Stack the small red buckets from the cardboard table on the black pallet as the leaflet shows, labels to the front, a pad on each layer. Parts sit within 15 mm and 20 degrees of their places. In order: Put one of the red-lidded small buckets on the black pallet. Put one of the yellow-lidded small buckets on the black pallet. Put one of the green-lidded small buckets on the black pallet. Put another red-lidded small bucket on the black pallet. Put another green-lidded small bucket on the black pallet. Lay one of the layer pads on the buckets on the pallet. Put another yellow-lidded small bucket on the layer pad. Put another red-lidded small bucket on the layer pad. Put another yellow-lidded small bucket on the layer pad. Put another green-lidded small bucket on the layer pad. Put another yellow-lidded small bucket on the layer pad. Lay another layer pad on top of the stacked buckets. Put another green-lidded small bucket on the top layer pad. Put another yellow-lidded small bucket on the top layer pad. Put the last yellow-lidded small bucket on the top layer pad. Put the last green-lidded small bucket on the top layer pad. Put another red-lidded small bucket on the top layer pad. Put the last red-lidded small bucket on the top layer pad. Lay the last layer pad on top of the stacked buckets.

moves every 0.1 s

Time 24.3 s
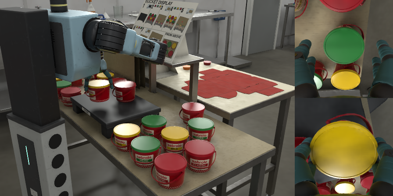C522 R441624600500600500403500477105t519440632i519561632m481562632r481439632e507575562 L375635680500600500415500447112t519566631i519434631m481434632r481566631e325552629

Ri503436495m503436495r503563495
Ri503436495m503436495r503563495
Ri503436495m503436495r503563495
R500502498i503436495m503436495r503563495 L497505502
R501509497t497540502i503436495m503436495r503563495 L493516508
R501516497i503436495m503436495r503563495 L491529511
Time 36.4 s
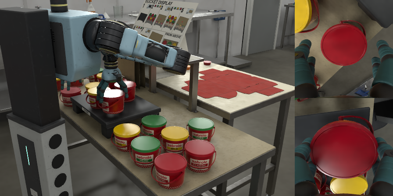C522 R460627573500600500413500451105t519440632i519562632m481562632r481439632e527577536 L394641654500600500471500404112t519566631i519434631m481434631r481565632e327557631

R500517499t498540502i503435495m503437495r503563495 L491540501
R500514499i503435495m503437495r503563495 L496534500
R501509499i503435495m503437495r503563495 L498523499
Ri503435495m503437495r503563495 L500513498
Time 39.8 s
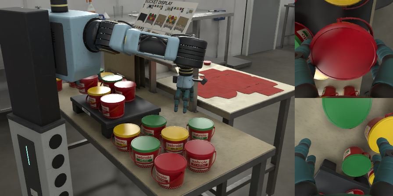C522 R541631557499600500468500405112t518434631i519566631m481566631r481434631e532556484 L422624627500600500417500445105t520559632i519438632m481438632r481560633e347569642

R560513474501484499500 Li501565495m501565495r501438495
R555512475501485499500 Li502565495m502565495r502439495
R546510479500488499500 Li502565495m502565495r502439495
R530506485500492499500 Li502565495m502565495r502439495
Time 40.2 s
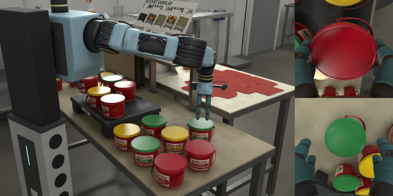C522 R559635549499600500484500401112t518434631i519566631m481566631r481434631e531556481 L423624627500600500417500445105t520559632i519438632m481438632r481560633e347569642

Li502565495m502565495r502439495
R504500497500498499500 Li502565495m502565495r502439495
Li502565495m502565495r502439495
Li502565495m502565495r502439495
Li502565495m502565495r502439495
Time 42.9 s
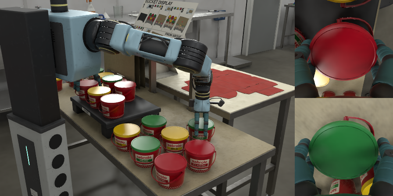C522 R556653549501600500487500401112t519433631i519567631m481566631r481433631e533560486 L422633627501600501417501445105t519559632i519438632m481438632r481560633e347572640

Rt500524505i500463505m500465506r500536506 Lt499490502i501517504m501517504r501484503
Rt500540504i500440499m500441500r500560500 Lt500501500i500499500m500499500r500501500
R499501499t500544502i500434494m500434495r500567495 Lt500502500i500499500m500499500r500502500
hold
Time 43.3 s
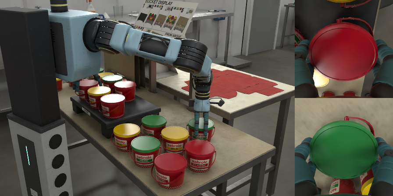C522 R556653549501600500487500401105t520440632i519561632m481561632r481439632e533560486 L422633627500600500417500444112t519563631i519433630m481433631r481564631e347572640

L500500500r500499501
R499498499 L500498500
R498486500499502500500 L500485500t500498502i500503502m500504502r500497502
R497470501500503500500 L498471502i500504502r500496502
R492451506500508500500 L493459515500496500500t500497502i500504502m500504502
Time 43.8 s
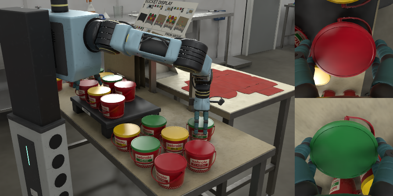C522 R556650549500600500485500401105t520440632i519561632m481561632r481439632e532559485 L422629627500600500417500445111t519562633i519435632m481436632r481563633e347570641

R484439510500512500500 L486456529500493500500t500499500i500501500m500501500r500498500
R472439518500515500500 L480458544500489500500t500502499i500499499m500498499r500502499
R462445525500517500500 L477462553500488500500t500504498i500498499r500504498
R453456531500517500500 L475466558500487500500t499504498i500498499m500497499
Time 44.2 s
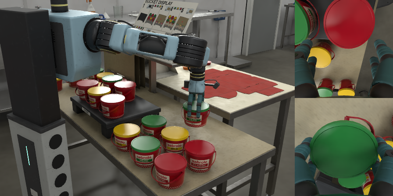C522 R549631554501600500470500404105t520440632i519561632m481561632r481439632e531555482 L417615639500600500423500437111t519563632i519436632m481436632r481563632e340562640

R448467535500517501500 L475469560500487501500r500503499
R444476538500517501500 L474471560500487501500
R441485539500517501500 L474472560500487500500t500501500i500499500
R439491540500517501500t498540502i501436495m501436495r501563495 L474473560501487500500
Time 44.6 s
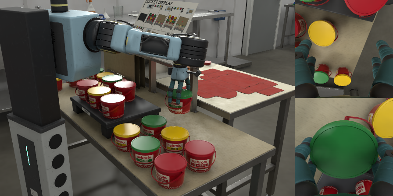C522 R532623566500600500452500412105t520440632i519561632m481561632r481439632e534557490 L409606659500600499433499426112t518566631i519435631m481434631r481566631e336557638

R439496540500517501500i501436495m501436495r501563495e509515550 L474473561501487500500
R439499539500517500500i501436495m501436495r501563495e507513555 L474474561501487500500
R440500539500517500500i501436495m501436495r501563495 L474474561501488500500
R439501539500517500500i501436495m501436495r501563495 L475474560501488501500e517498511
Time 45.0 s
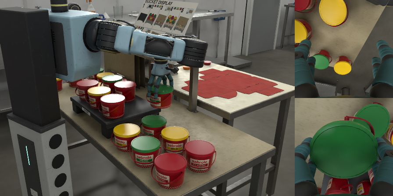C522 R512623579500600499436500423105t519440632i519561632m481561632r481439632e537562507 L401597679500600499444499417112t519566631i519434631m481434631r481566631e337556639

R441500538501517501500i502436495m502436495r502563495 L475474560501487501500e521495513
R446501535501515501500i502436495m502436495r502563495 L475474560502487501500e526494515
R454500529501513501500i502436494m502436495r502563495 L475474559502487501500
R469500519501509501500i502436494m502436495r502563495 L478476553502488501500
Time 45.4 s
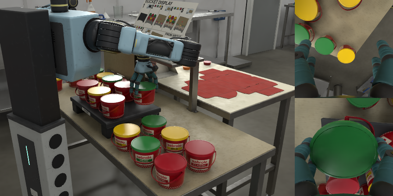C522 R494623591500600500423500436105t519440632i519561632m481561632r481439632e534567526 L392588700501600499457499410112t519566631i519434631m481434631r481566631e345554643

Ri502436494m502436495r502563495 L481480545502490501500
Ri502436494m502436495r502563495 L488486528
R500498498500500500500i502436494m502436495r502563495 L494492513502497501500
Ri502436494m502436495r502563495
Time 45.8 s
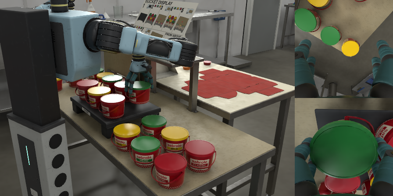C522 R490624594500600500420500440105t519440632i519561632m481561632r481439632e533568530 L387583712501600499465499406112t519566631i519434631m481434631r481566631e353551647

Ri502436494m502436495r502563495
Ri502436494m502436495r502563495
Ri502436494m502436495r502563495
Ri502436494m502436495r502563495
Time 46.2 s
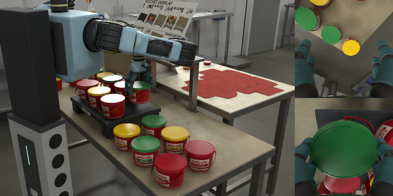C522 R490624594500600500420500439105t519440632i519561632m481561632r481439632e533568530 L387583712500600500465500406112t519566631i519434631m481434631r481566631e353551647

Ri502436494m502436495r502563495
R501498497i502436494m502436495r502563495 L501498497
Ri502436494m503436495r503563495
Ri503436494m503436495r503563495
Ri503436494m503436495r503563495
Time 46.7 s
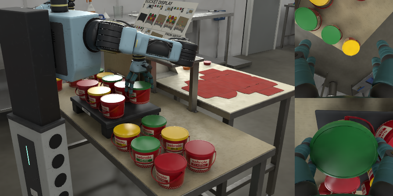C522 R490624593500600500420500439105t519440632i519561632m481561632r481439632e533568530 L388583712500600500465500406112t519566631i519434631m481434631r481566631e353551647

Rt498541502i503436494m503436495r503563495
Ri503436494m503436495r503562495
Ri503436494m503436495r503562495
R500502499i503436494m503436495r503562495 Lt500488500i500512500m500512500r500489500
R500509499i503436494m503436495r503562495 Lr500488500
R500516499i503436494m503436495r503562495 Lt500489499i500511499
R500519500501500500500i503436494m503436495r503562495 Lt500490499i500510499m500510499r500490499
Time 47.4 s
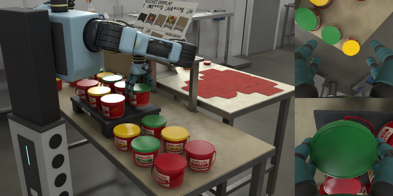C522 R490627594500600500420500440105t519440632i519561632m481561632r481439632e532569530 L388583712500600500465500406092t519553631i519446631m481446632r481554632e353551647

R500517499i503436494m503436495r503562495 Lt500489500i500511500m500510500r500490500
R500514498i503436494m503436495r503562495 Lt500487500i500512500m500511500r500489500
R500509498i503436494m503436495r503562495 Lt500487500i500512500m500511500r500489500
Ri503436494m503436495r503562495 Lt500488500i500512500m500511500r500489500
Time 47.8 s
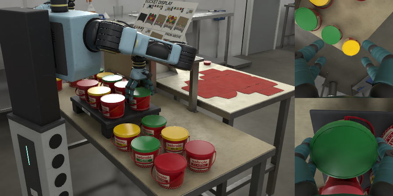C522 R490633593500600500420500439105t519440632i519561632m481561632r481439632e532572529 L388583712500600500465500406063t519538631i519459631m481458631r481542632e353551647

Rt498541502i503436494m503436495r503562495 Lt500488500i500512500m500511500r500489500
Ri503436494m503436495r503562495 Lt500488500i500512500m500511500r500489500
Ri503436494m503436495r503562495 Lt500488500i500512500m500512500r500488500
Ri503436494m503436495r503562495 Lt500488500i500512500m500512500r500488500
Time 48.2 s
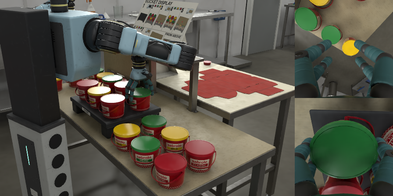C522 R490633593500600501420500439105t519440632i519561632m481561632r481439632e532572529 L388583712500600500465500406035t519524631i519472631m481471632r481530632e353551647

Ri503436494m504436495r504562495 Lt500490500i500512500m500513500r500487500
Ri504436494m504436495r504562495 Lt500495500i500508500m500512500r500488500
Ri504436494m504436495r504562495 Lt500497500i500506500m500506500r500494500
Ri504436494m504436495r504562495 Li500503499m500503499r500497499
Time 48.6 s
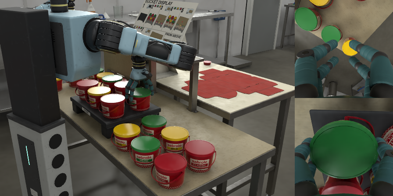C522 R490633593500600501420500439105t519440632i519561632m481561632r481439632e532572529 L388583712500600500465500406018t519516631i519482631m481482631r481518632e353551647

R500501499t498525504i502460503m502460503r502538503 Li500503500m500503500r500497500
Rt500504501i500493502m500493502r500506502
Rt500498500i500502500m500502500r500498500 Lm500502500r500498500
Rt500498500i500502500
hold
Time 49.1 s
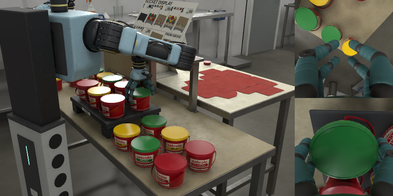C522 R490633593500600500420500440112t519435631i519566631m481566631r481434631e532572529 L387583712500600500465500406015t519516631i519484631m481485631r481516631e353551647

Rt500501501
R500495499m500497501
R500481499i500497502m500496502r500503502
R506469493500498500500t500503502
R519466480500493500500i500497502m500496502r500503502
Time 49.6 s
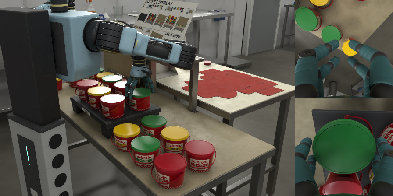C522 R490628593500600501421500439112t519436632i519564632m481563632r481436632e532570529 L388583712500600500465500406015t519516631i519484631m481485631r481516631e353551647

R533474466500487500500t500499500i500501500m500501500r500500499
R544486456500483500500t499498499i500502499m500503499r500498499
R549496451499481500500t499497499
R551502449499480500500r500497499
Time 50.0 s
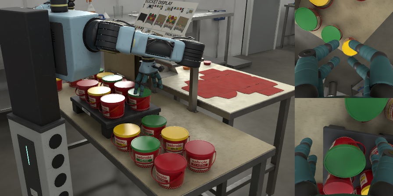C522 R503622581500600501432501427112t519435632i519565632m481564632r481436632e536564512 L388583712500600500465500406015t519516631i519484631m481485631r481516631e353551647

R552506449499480500500t500499499m500502499
R553508451499481500500
R555509454500481500500
R558509458500481499500
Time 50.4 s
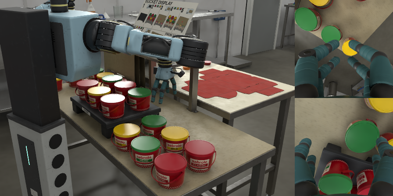C522 R520624566499600501450500414112t519434631i519565631m481566631r481434631e534558491 L388583712500600500465500406015t519516631i519484631m481485631r481516631e353551647

R560509461500481499500
R562509464500480499500
R563509467500480499500
R564509469500480499500
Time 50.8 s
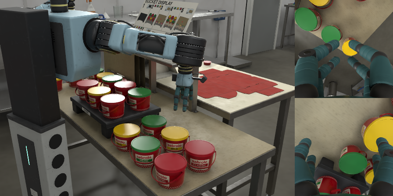C522 R540628554499600501470500404112t519434631i519566631m481566631r481434631e530554480 L388583712500600500465500406015t519516631i519484631m481485631r481516631e353551647

R566508472500481499500
R567508474500481499500
R567509476500481499500
R567509477500480499500
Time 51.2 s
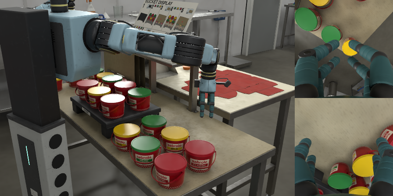C522 R563631545499600500492500400112t519434631i519566631m481566631r481434631e530554479 L388583711500600500465500406015t519516631i519484631m481485631r481516631e353551647

R567509479500480499500
R567508481500480499500e511509527
R565508482500481498500
R560507485500483498500
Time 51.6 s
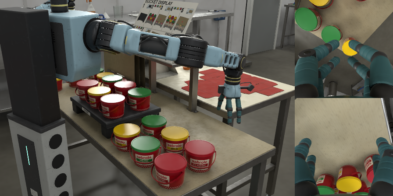C522 R585634539498600500514501401112t519434631i519566631m481566631r481434631e533557487 L388583711500600500465500406015t519516631i519484631m481485631r481516631e353552647

R547505489500487498500
R528503493500492498500
hold
R503500500
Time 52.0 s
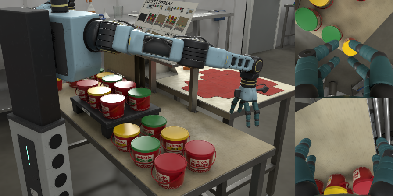C522 R597635536499600500526501403112t519434631i519566631m481566631r481434631e535560495 L388583712500600500465500406015t519516631i519484631m481485631r481516631e353552647

hold
hold
hold
R499499500 B500504496
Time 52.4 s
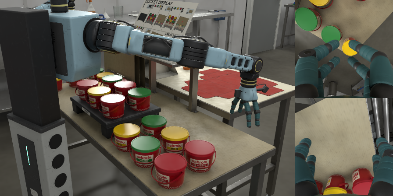C522 R598635536500600500526500403112t519434631i519566631m481566631r481434631e535560495 L388583711500600500465500406015t519516631i519484631m481485631r481516631e353552647

B500512488
B499523478
B499533468
B500542459
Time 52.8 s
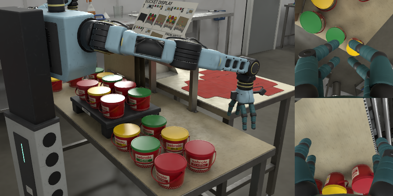C522 R591636530500600500520501402112t519434631i519566631m481566631r481434631e526560493 L392583717500600500460500408015t519516631i519484631m481485631r481516631e353552655

B500550452
B500557445
B501562440
B501565436
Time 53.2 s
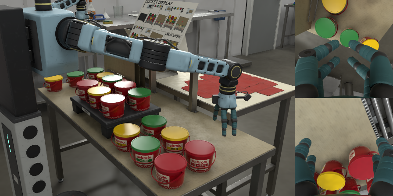C522 R570635516500600500505500400112t519434631i519566631m481566631r481434631e500560490 L403583733500600500446500416015t519516631i519484631m481485631r481516631e355552678

B501567435
B501567434
B501566436
B501562439
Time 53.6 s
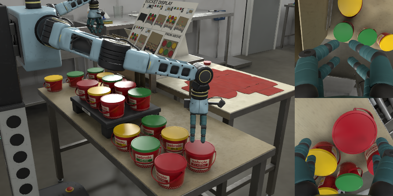C522 R542635505500600500485500401112t519434631i519566631m481566631r481434631e469560492 L419583749500600500431500428015t519516631i519484631m481485631r481516631e363552704

B501558444
B501551450
B500543457
B499534466
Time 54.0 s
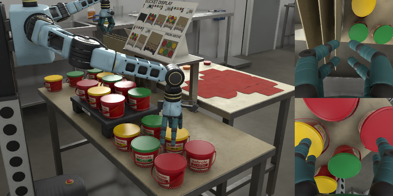C522 R519635500500600500471500404112t519434631i519566631m481566631r481434631e445560498 L435583760500600500421500439015t519516631i519484631m481485631r481516631e372552723

B499525476
B500515486
hold
hold
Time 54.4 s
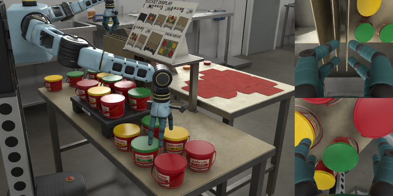C522 R512635499500600500466500406112t519434631i519566631m481566631r481434631e438560501 L440583763500600500418500443015t519516631i519484631m481485631r481516631e375552729

hold
hold
hold
hold
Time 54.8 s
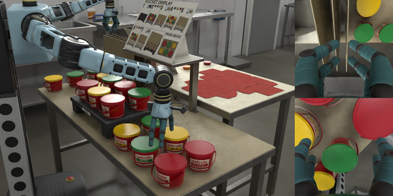C522 R512635498500600500466500406112t519434631i519566631m481566631r481434631e438560500 L440583762500600500418500443015t519516631i519484631m481485631r481516631e375552729

hold
hold
L498509494
L496520489
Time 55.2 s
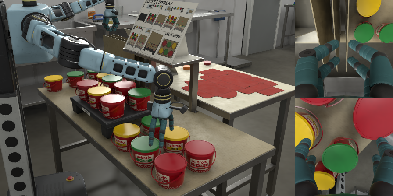C522 R512635498500600500466500406112t519434631i519566631m481566631r481434631e438560501 L440583762500600500418500443015t519516631i519484631m481485631r481516631e375552729

L495532489500499500500
L496537492
L497536496
L498529498
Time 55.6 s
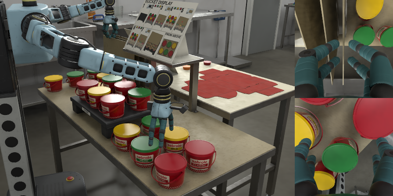C522 R512635498500600500466500406112t519434631i519566631m481566631r481434631e438560501 L439595759500600500418500442015t519516631i519484631m481485631r481516631e370556730

L499518499
hold
hold
hold
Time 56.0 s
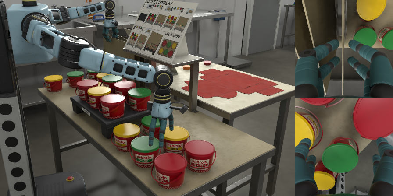C522 R512635499500600500466500406112t519434631i519566631m481566631r481434631e438560501 L439599759500600500418500442015t519516631i519484631m481485631r481516631e369557730

L499500500
hold
Lt500495500i500505500m500505500r500494500
hold
Lt500495500i500506500m500505500
Lt500495500i500506500m500505500r500494500
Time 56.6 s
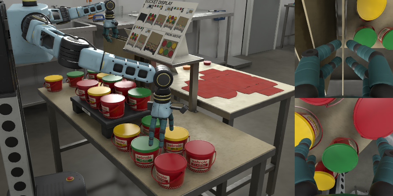C522 R512635499500600500466500406112t519434631i519566631m481566631r481434631e438560501 L440599759500600500418500442006t519511631i519489631m481489631r481511631e369557730

Lt500495500i500506500m500505500r500494500
Lt500495500i500506500m500505500
L499494500t500494497i500510495m500509495r500490495
L499484500t500483490i500528482m500527483r500473482
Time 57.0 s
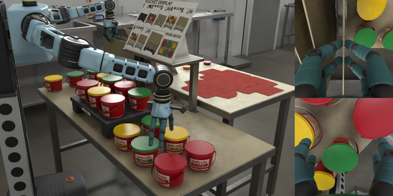C522 R512635498500600500466500406112t519434631i519566631m481566631r481434631e438560501 L440599759500600500418500442000t519507632i519492632m481492632r481507632e370557730

L499470500t500473480i500540465m500540466r500460465
L499455500t500471477i500542460m500542461r500458460
L497445498t500472479m500541462r500459461
L496439497
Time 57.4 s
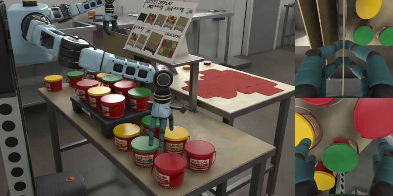C522 R512635499500600500466500406112t519434631i519566631m481566631r481434631e438560500 L440587759500600500418500442000t519505629i519494631m481494630r481505630e372554730

Re500501501 L490445493i500541461e503479500
L481458487r500459462e486480502
L478475486e478485504
L483488490
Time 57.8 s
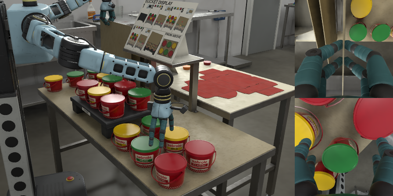C522 R512635498500600500466500406112t519434631i519566631m481566631r481434631e438560500 L435571756500600501418501442000t519506629i519494630m481494630r481505630e369548731

L491496495
hold
hold
hold
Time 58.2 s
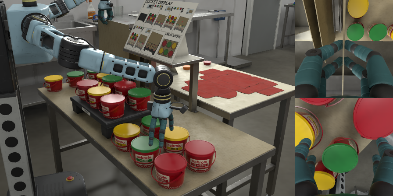C522 R512635499500600500466500406112t519434631i519566631m481566631r481434631e438560501 L434571755500600500418500442000t519506629i519494630m481494630r481505630e367547731

hold
hold
L498500500
L498500501
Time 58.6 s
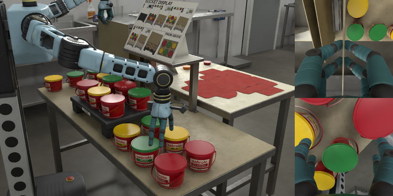C522 R512635498500600500466500406112t519434631i519566631m481566631r481434631e438560500 L433571755500600500418500442000t519506629i519494630m481494630r481505630e367547731

L498500501
hold
hold
hold
B498499500
